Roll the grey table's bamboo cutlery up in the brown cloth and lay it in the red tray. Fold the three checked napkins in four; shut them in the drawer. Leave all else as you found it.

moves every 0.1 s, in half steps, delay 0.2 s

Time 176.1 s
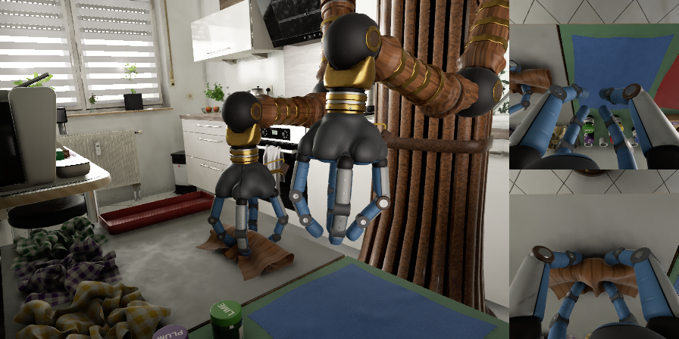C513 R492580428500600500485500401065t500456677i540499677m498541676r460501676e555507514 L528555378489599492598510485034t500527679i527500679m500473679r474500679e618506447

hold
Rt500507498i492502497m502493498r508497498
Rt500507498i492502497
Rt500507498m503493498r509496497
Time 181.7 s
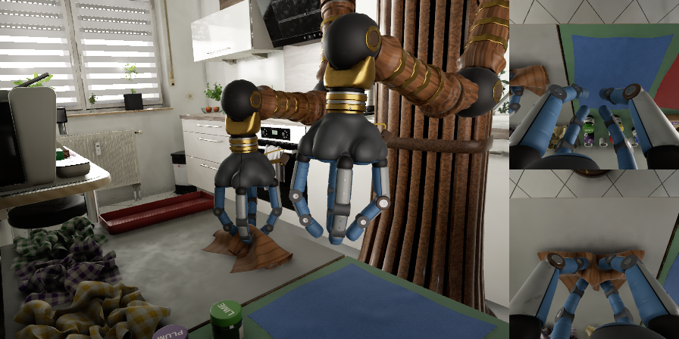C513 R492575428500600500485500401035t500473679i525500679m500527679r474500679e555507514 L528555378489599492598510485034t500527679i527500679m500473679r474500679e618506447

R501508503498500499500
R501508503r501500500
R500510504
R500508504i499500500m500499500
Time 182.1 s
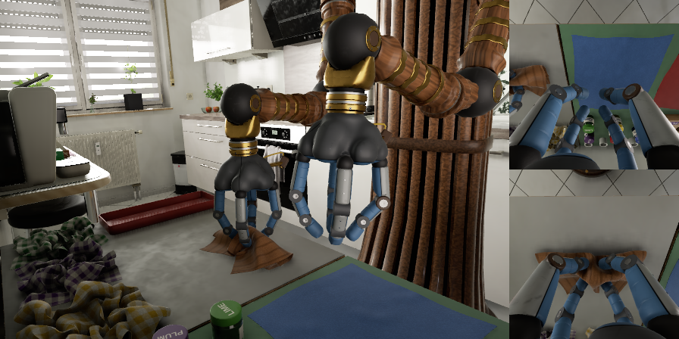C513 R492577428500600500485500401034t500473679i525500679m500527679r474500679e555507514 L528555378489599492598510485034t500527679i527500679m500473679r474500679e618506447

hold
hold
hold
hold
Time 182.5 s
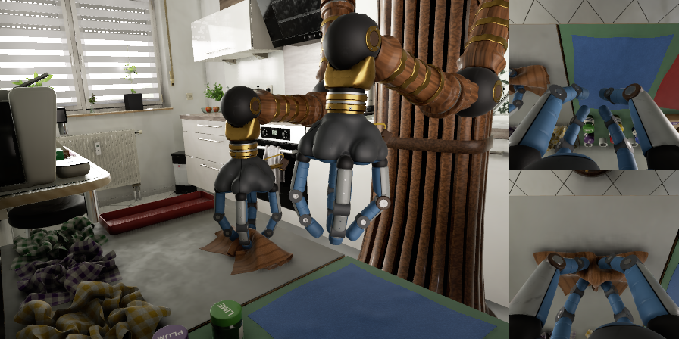C513 R492578428500600500485500401033t500474679i525500679m500526679r474500679e555507514 L528555378489599492598510485034t500527679i527500679m500473679r474500679e618506447

hold
Rt500499500i501500500m500501500r499500500
Rt500492500i509500500m500508500r492500500
Rt500485500i517500500m500516500r484500500
Rt500484500i518500500m500517500r483500500
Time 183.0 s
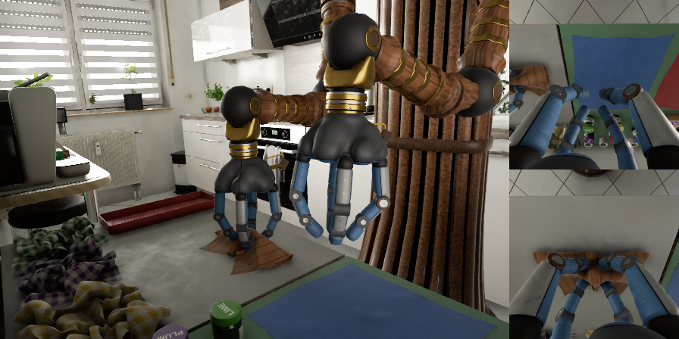C513 R492578428500600500485500401034t500473679i525500679m500527679r474500679e555507514 L528555378489599492598510485034t500527679i527500679m500473679r474500679e618506447

hold
hold
hold
hold
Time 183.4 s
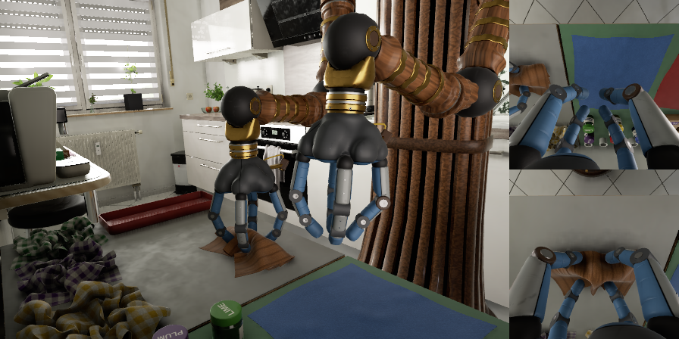C513 R492578428500600500485500401068t500456679i543500679m500544679r457500679e555507514 L528555378489599492598510485034t500527679i527500679m500473679r474500679e618506447

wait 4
Rt500494500i506500500m500506500r494500500
Rt500489500i511500500m500511500r488500500
Rt500485500i516500500m500516500r484500500
Rt500486500i515500500m500515500r485500500
hold
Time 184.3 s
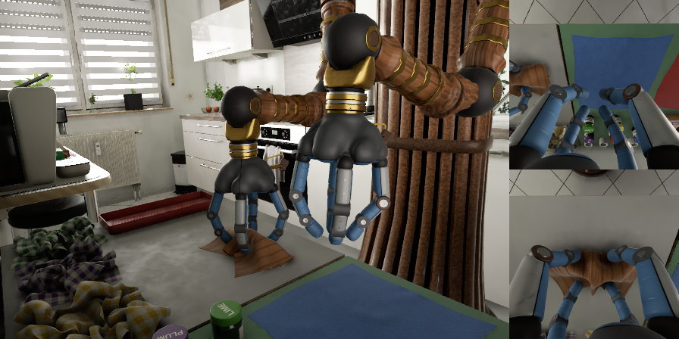C513 R492578428500600500485500401081t500450679i550500679m500550679r451500679e555507514 L528555378489599492598510485034t500527679i527500679m500473679r474500679e618506447

hold
hold
hold
hold
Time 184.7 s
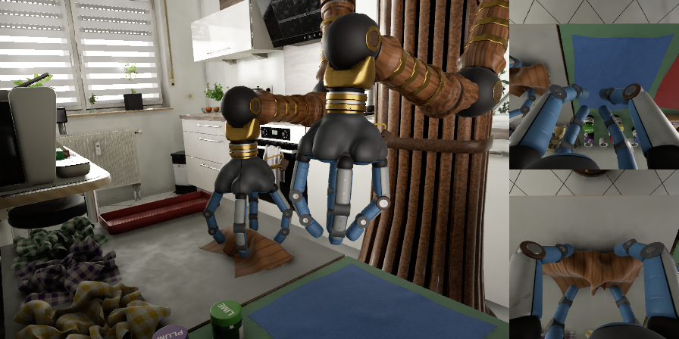C513 R492578428500600500485500401109t500436679i564500679m500564679r436500679e555507514 L528555378489599492598510485034t500527679i527500679m500473679r474500679e618506447

hold
R500496504
R500492504
R501486503
R501480503
R501474503500498500500
R501472503
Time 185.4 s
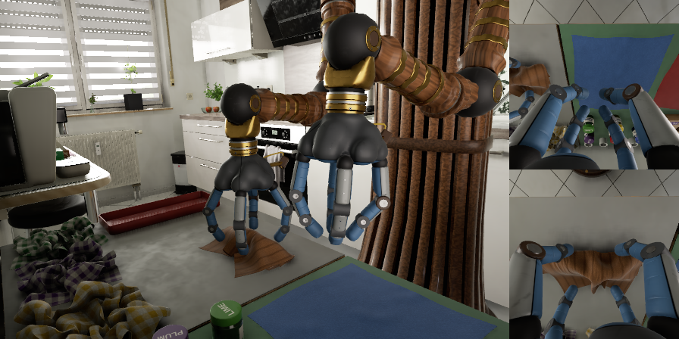C513 R492575428500600500485500401109t500436679i564500679m500564679r436500679e555507515 L528555378489599492598510485034t500527679i527500679m500473679r474500679e618506447

R499470502
R499470502
R500474504
R500478504
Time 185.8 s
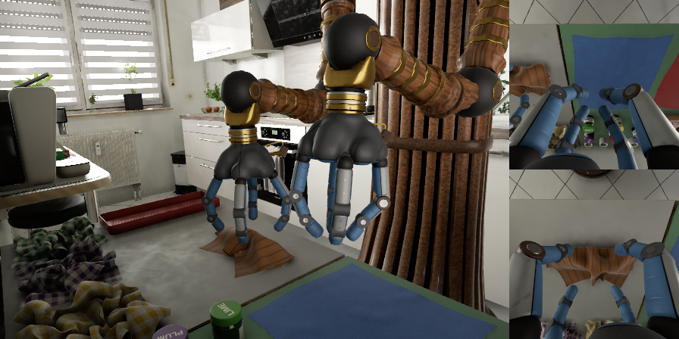C513 R492570428500600500486500401109t500436679i564500679m500564679r436500679e555507514 L528555378489599492598510485034t500527679i527500679m500473679r474500679e618506447

R501484503
R501488503
hold
hold
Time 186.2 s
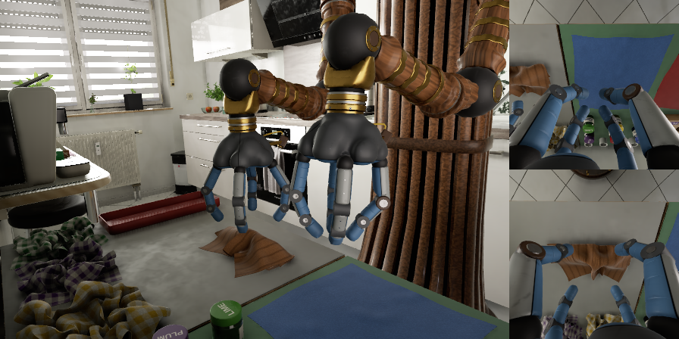C513 R492564428500600500486500401109t500436679i564500679m500564679r436500679e555507514 L528555378489599492598510485034t500527679i527500679m500473679r474500679e618506447

hold
Rt500497501i505500501m500503501r495500501
Rt500486503i519500501m500513503r480500502
Rt500474503i555500495m500529503r445500495
Rt500467500i564500486m500533500r439500488
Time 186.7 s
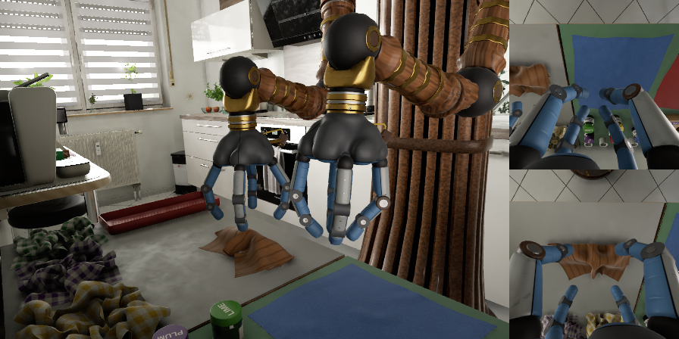C513 R492564428500600500486500401111t500435679i565500679m500565679r435500679e555507514 L528555378489599492598510485034t500527679i527500679m500473679r474500679e618506447

Rt500471497i549500484m500531497r445500479
Rt500482497i526500486r469500482
Ri514500490r484500488
Rt500496499i511500492
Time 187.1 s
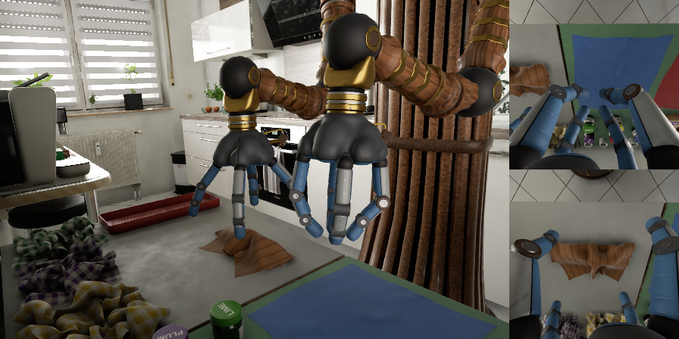C513 R492564428500600500486500401182t500399681i629500670m500600681r370500670e555507514 L528555378489599492598510485034t500527679i527500679m500473679r474500679e618506447

Rr495500496
Rt500499500
R499500502t500511500m500495500
R497500501500496500500t500513500m500489500r499500499
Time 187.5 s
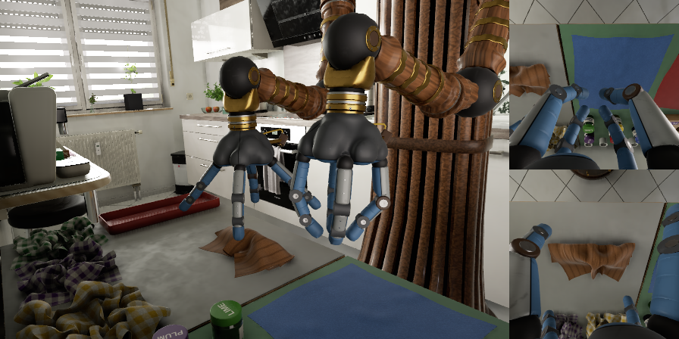C513 R492564428500600500486500401196t500390679i646500658m500609679r357500660e555507514 L528555378489599492598510485034t500527679i527500679m500473679r474500679e618506447

R497500501500492500500t500511500m500489500
R496500500500490500500t500507500m500490500
R494500498500488500500t500505500m500490499
R493502495500486500500t500505500m500490500
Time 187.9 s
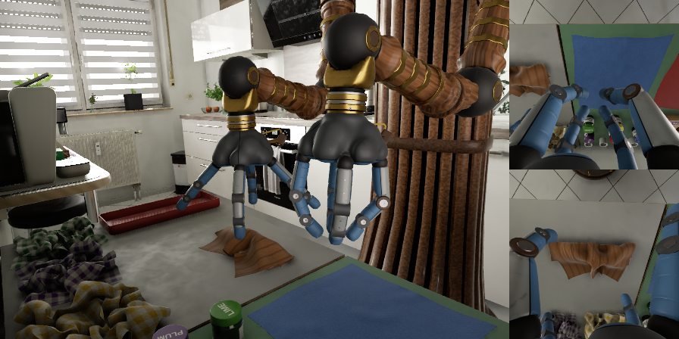C513 R491564428500600500489500401177t500402679i645500658m500599679r354500657e555506513 L528555378489599492598510485034t500527679i527500679m500473679r474500679e618506447

R493502495500484500500t500506500m500489500
R491502496500484500500t500507500m500488500
R490502498500484500500t500507500m500489500
R491502496500484500500t500507500m500490500
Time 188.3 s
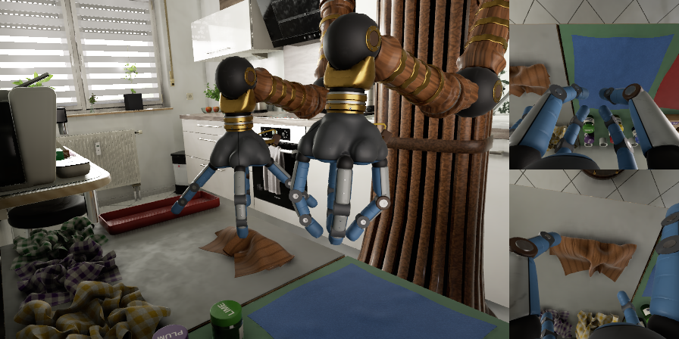C513 R490564426500600500500500400158t500410679i645500658m500587679r354500657e553505512 L528555378489599492598510485034t500527679i527500679m500473679r474500679e618506447

R491502494499484502500t500508500m500495500
R491500496499484502500t500508500m500497500
R491502496498484499500t500508500
R491502496498484499500t500498500i500500499m500494500r501500501
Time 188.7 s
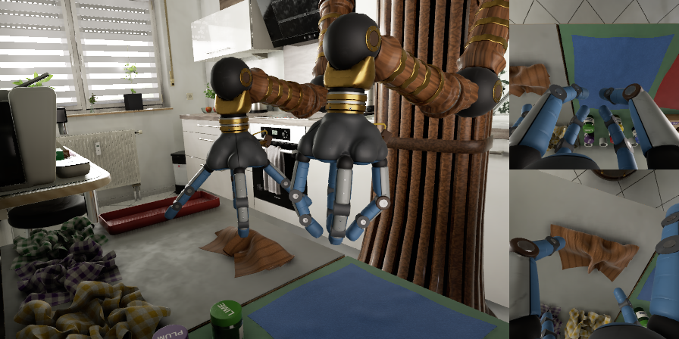C513 R487564425500600501515501401134t500421679i645500658m500574679r354500657e551504510 L528555378489599492598510485034t500527679i527500679m500473679r474500679e619507447

R491504496500484500500t500497500i501500499m500499500r500499500
R490504494500484500500t500503500
R490504494500484500500i503500498m500496500r501500501
R489502496500486500500t500501500i503500497m500501500r500501500
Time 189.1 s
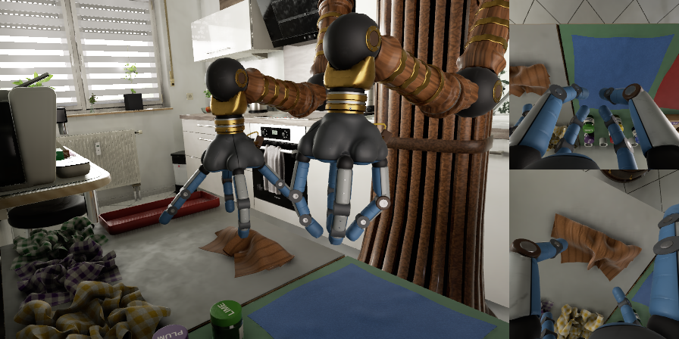C513 R485565423500600501526501403130t500422679i643500660m500571679r354500658e549503509 L528555378489599492598510485034t500527679i527500679m500473679r474500679e619507447

R491504496500486500500t500501500m501500500
R491504496497484501500m500503500
R489506496497484501500m500502500
R490508494500484500500
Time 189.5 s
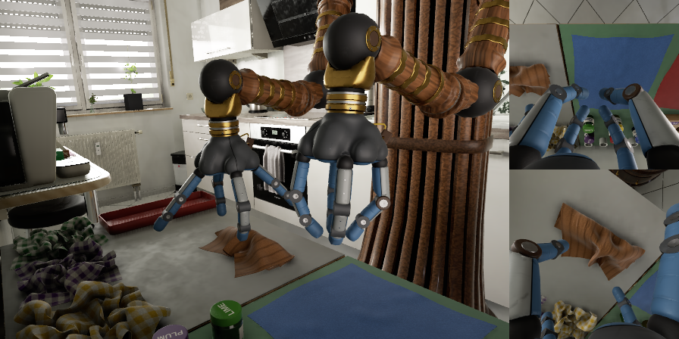C513 R483566421500600501537501407126t500426679i645500658m500571679r355500658e546501507 L528555378489599492598510485034t500527679i527500679m500473679r474500679e619507447

R490514494500484500500
R488522493500484500500
R487528495500484500500
R489526496497486501500
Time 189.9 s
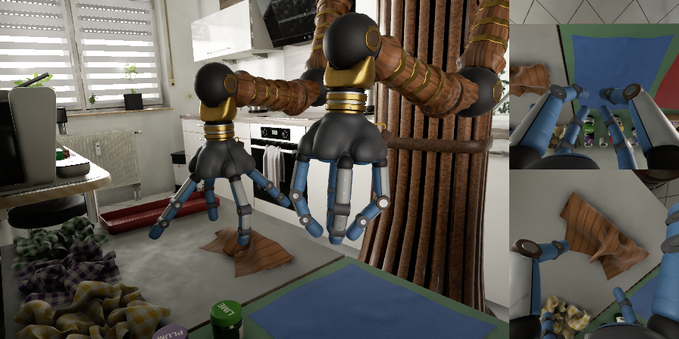C513 R480568419500600501549501413126t500427679i646500657m500573679r354500658e544499505 L528555378489599492598510485034t500527679i527500679m500473679r474500679e619507447

R493524497497490501500
R496518500500494500500
R497510501500496500500
hold
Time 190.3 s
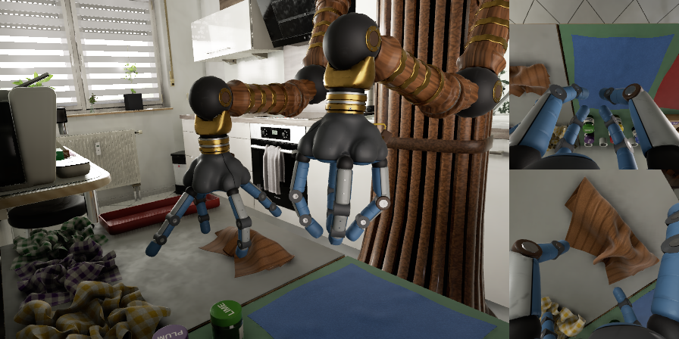C513 R478574417500600501559501419126t500427679i646500657m500573679r354500658e540496503 L528555378489599492598510485034t500527679i527500679m500473679r474500679e619507447

hold
hold
hold
R500502504
R500506504
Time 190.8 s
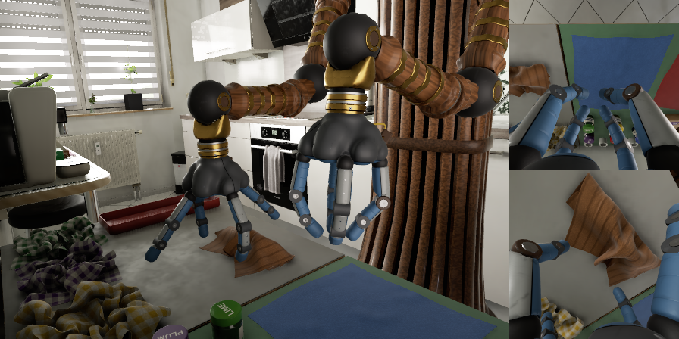C513 R477575417500600501560501420126t500427679i646500657m500573679r354500658e540496503 L528555378489599492598510485034t500527679i527500679m500473679r474500679e619507447

R501510503
R501512503
R502514505497500501500
R502516505
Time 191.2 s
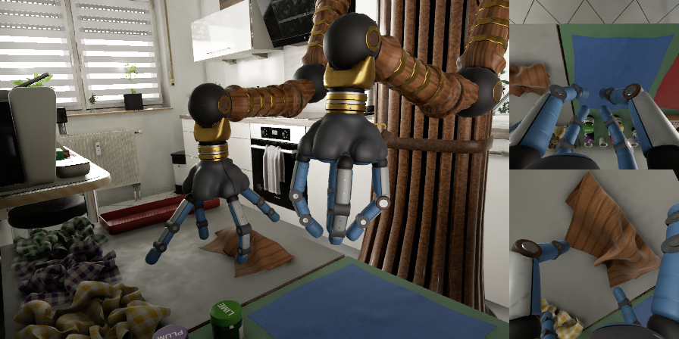C513 R477576417500600501560501420126t500427679i646500657m500573679r354500658e540496503 L528555378489599492598510485034t500527679i527500679m500473679r474500679e619507447

R500514504
R500512504
R501510503
R501506503
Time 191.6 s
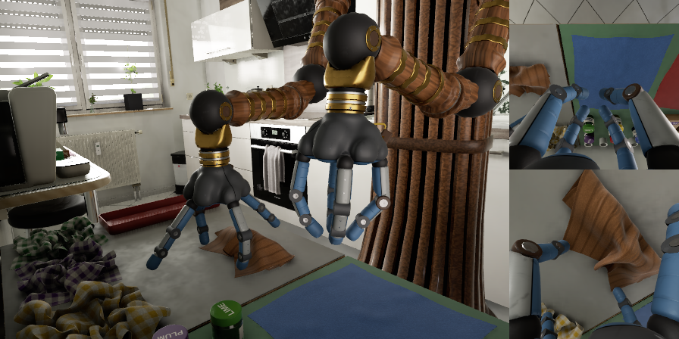C513 R477580417500600500560500420126t500427679i646500657m500573679r354500658e540497504 L528555378489599492598510485034t500527679i527500679m500473679r474500679e619507447

hold
hold
hold
R502502505
R501504503
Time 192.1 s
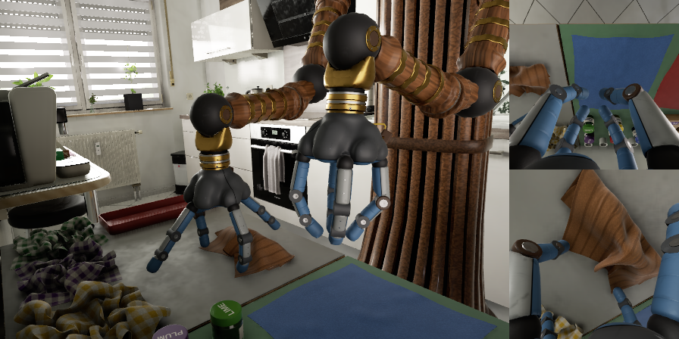C513 R477581417499600500560500420126t500427679i646500657m500573679r354500658e540497504 L528555378489599492598510485034t500527679i527500679m500473679r474500679e619507447

R501504503
R500506504
hold
R502504505
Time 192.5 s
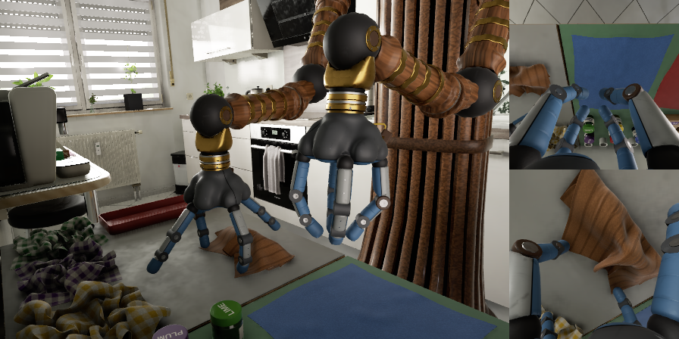C513 R477581417500600499560500420126t500427679i646500657m500572679r354500658e540497504 L528555378489599492598510485034t500527679i527500679m500473679r474500679e619507447

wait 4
Rt500497499m500503500
R500506504m500504500
hold
R503504503m500505500
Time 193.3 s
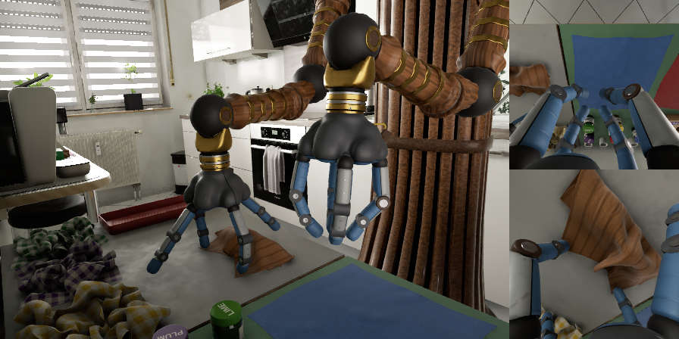C513 R477581417500600499560500420128t500426679i646500657m500573679r354500658e540497504 L528555378489599492598510485034t500527679i527500679m500473679r474500679e618507447

Rt500498501m500506501
R501504503m500506501
Rt500498501m500505501
Rm499504500
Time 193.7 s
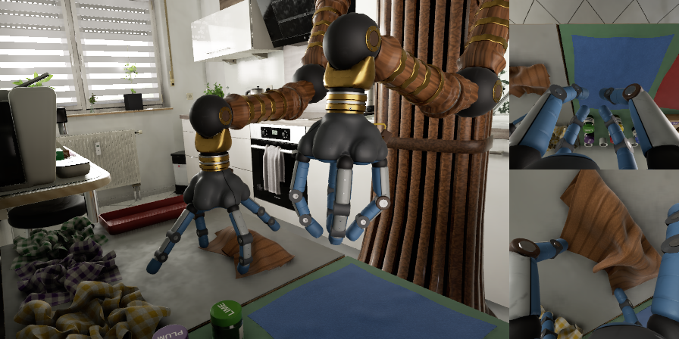C513 R477581417500600499560499420134t500423679i646500657m500577679r354500658e540497504 L528555378489599492598510485034t500527679i527500679m500473679r474500679e618507447

Rt500496500m499506500
hold
R501504503t500494500m500507500
Rt500495500m500506500
R501504503t500494500m500507500
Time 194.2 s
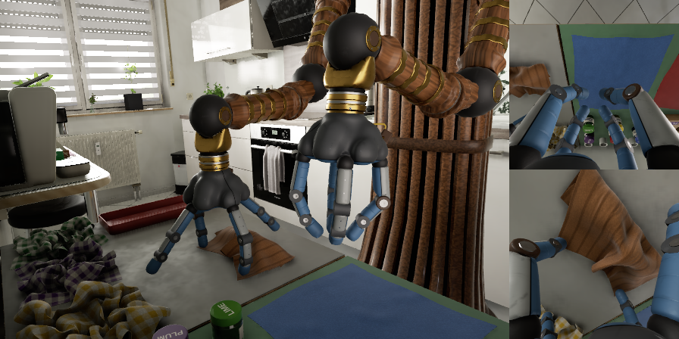C513 R477581417500600499560500420142t500420679i646500657m500581679r354500658e540496503 L528555378489599492598510485034t500527679i527500679m500473679r474500679e618507447

hold
R501504503t500494499m500506500
hold
R501504503t500494499m500505500
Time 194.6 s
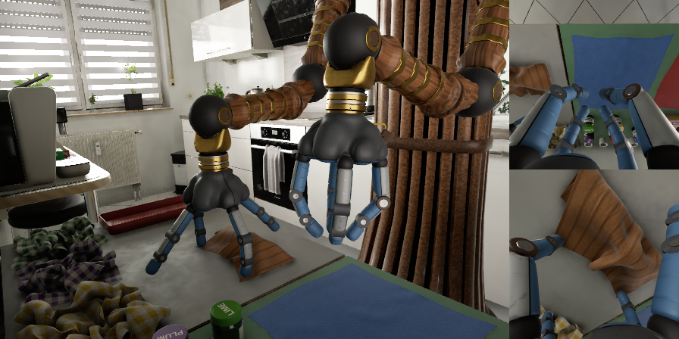C513 R477581416500600499560500420155t500414679i646500657m500588679r354500658e540496503 L528555378489599492598510485034t500527679i527500679m500473679r474500679e618507447

R501504503
R501504503t500495500m500505500
R501504503
Rt500496500m500505500
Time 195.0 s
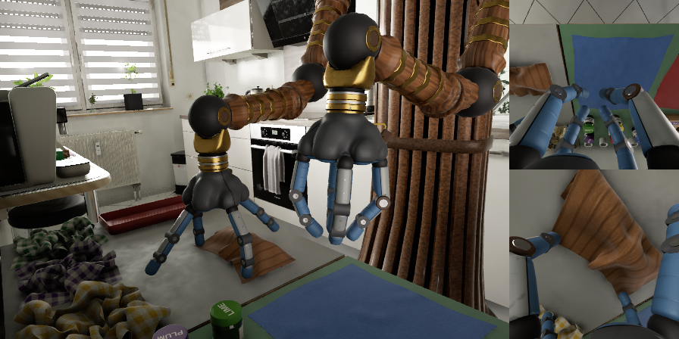C513 R477581416500600499560499420166t500407678i646500657m500593679r354500658e539496503 L528555378489599492598510485034t500527679i527500679m500473679r474500679e618507447

R501504503
Rt500496500m500504500
R501506503
Rt500495500m499504500
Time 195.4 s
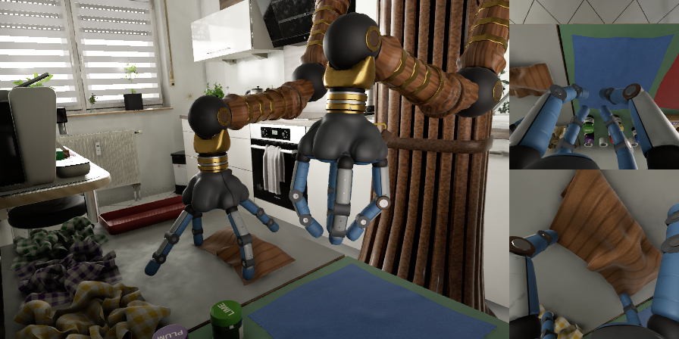C513 R477582416500600499560500420176t500403678i646500657m500598679r354500658e539495503 L528555378489599492598510485034t500527679i527500679m500473679r474500679e619507447

Rm499502500
R501504503t500495500m499503500
Rt500497500
R501506503t500496500m500504500
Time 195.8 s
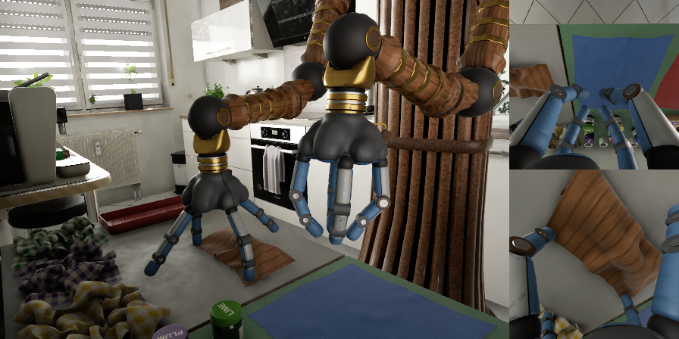C513 R476582416500600499560500420185t500398678i646500657m500602678r354500658e539495502 L528555378489599492598510485034t500527679i527500679m500473679r474500679e619507447

Rt500498500
R500504504t500497500m500504500
Rt500499501
R501506503t500499501m500503501
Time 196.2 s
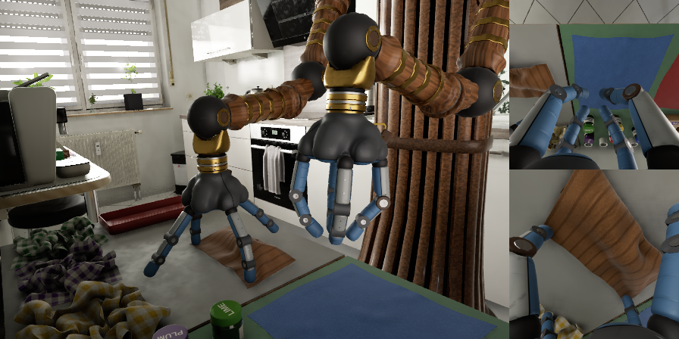C513 R476582415500600499560500420195t500393678i646500657m500607678r354500658e539495502 L528555378489599492598510485034t500527679i527500679m500473679r474500679e618507447

Rt500500501
Rt500499500m500504500
R500506504t500499501
Rt500500501
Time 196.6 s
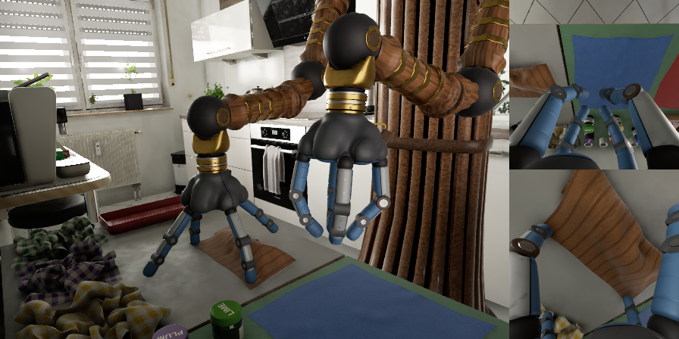C513 R476582415500600499559500420196t500391679i646500657m500609679r354500658e538494502 L528555378489599492598510485034t500527679i527500679m500473679r474500679e618506447

L501500503
R503504503
Rm499502500
hold
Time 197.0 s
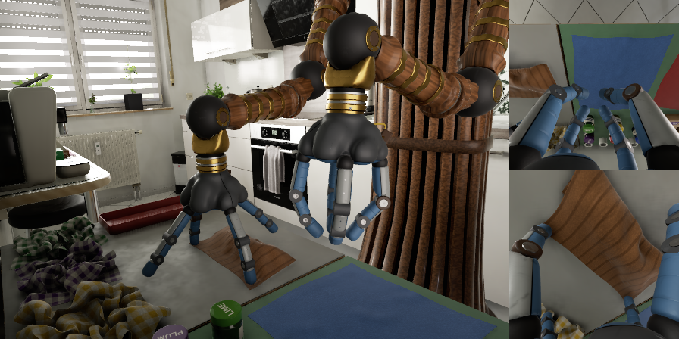C513 R476582415499600500559500420196t500391679i646500657m500611679r354500658e538494501 L528555378489599492598510485034t500527679i527500679m500473679r474500679e619507447

Rm499501500
Rt500500499
R501506503t500499499m499500499
R499506502
R497504501
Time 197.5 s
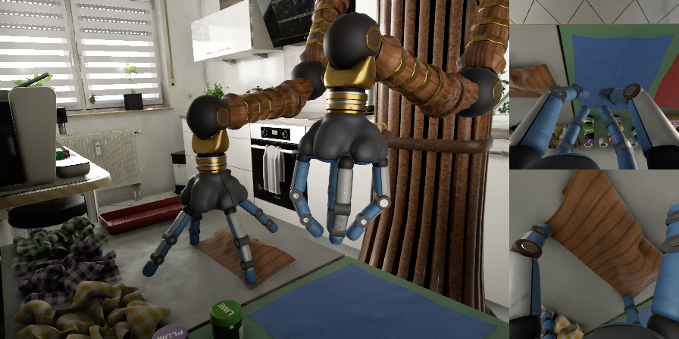C513 R476582415500600500560500420196t500391679i646500657m500611679r354500658e538494501 L528555378489599492598510485034t500527679i527500679m500473679r474500679e619507447

R496504500m499499499
R496504500
R496502500t500501501m499499500
R497502501
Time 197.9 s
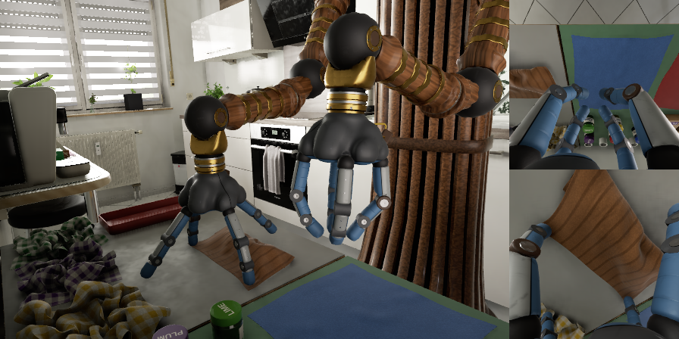C513 R475582414500600500560500420196t500390678i646500657m500611678r354500658e537493501 L528555378489599492598510485034t500527679i527500679m500473679r474500679e619507447

R497504501
R496504500
R495502502m500499501
R497502503
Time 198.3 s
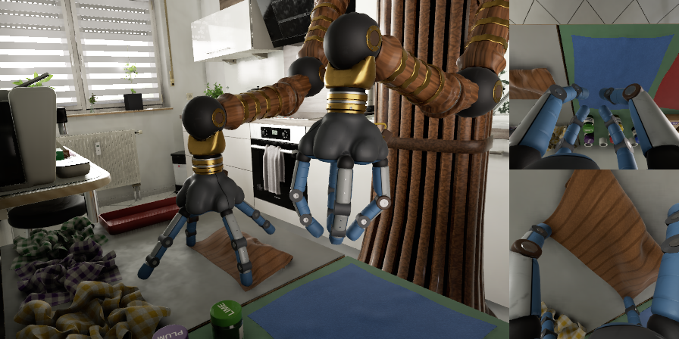C513 R474582413499600500560500420196t500390679i646500657m500611678r354500658e536492499 L528555378489599492598510485034t500527679i527500679m500473679r474500679e619507447

hold
Rm499498501
hold
Rm499498501
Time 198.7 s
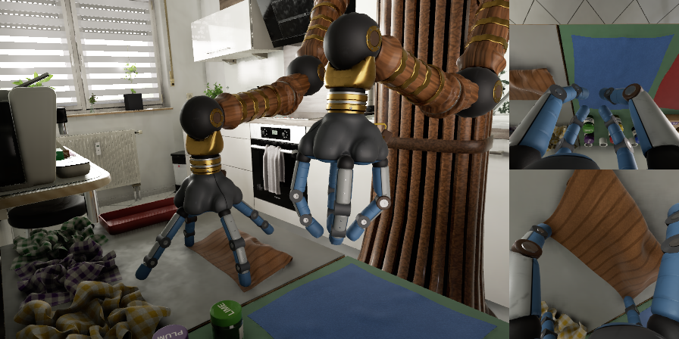C513 R473582413499600500560500420196t500390679i646500657m500611678r354500658e536491499 L528555378489599492598510485034t500527679i527500679m500473679r474500679e619507447

R502494505t500506500m499493501
R500486504t500511500m500488501
R501476503t500511500m500488500
R502460505t500509499m500490499
R504458506501502498500t500506499m500490499
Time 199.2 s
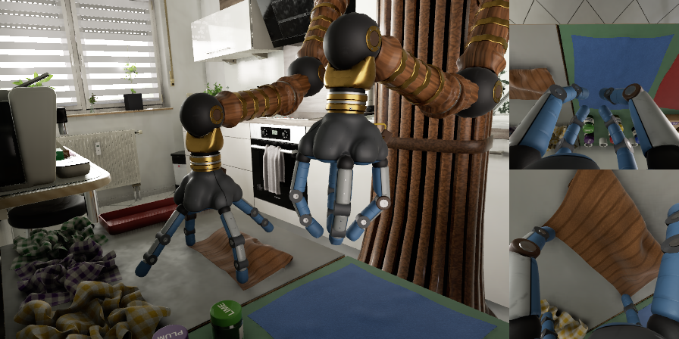C513 R473580413499600500560500420182t500399679i646500657m500601680r354500658e536492499 L528555378489599492598510485034t500527679i527500679m500473679r474500679e619507447

R506470507501508498500t500505500m500489500
R506478507500516500500t500506500m500488500
R507484509500520500500t500507500m500488500
R509484510500520500500t500508500m500488500
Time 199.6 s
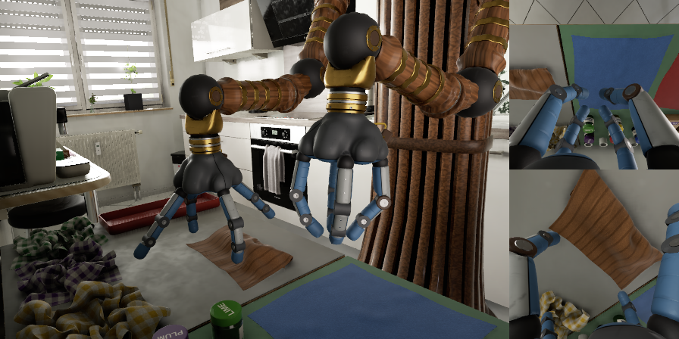C513 R474571414500600500554500416157t500409679i646500657m500586679r354500658e538494501 L528555378489599492598510485034t500527679i527500679m500473679r474500679e619507447

R511486511501520498500t500508500m500488500
R511488511501522498500t500508500m500488500
R512490513500522500500t500508500m500488500
R514490514500520500500t500508500m500488500
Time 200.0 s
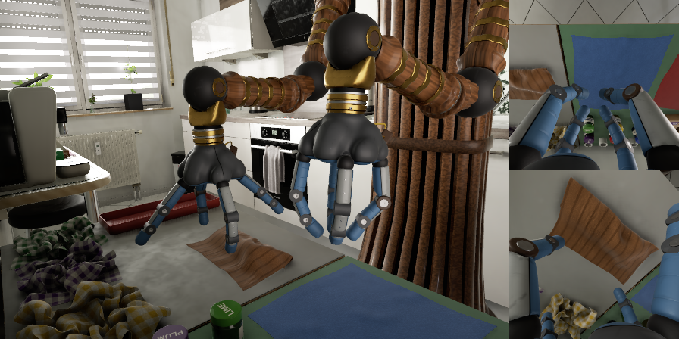C513 R476568415500600500542500409135t500418679i646500657m500573679r354500658e540495501 L528555378489599492598510485034t500527679i527500679m500473679r474500679e619507447

R513490511498520499500t500509500m500488500
R512492513500522500500t500509500m500488500
R514494514500522500500t500511500m500495500
R513494511500520500500t500512500m500495500
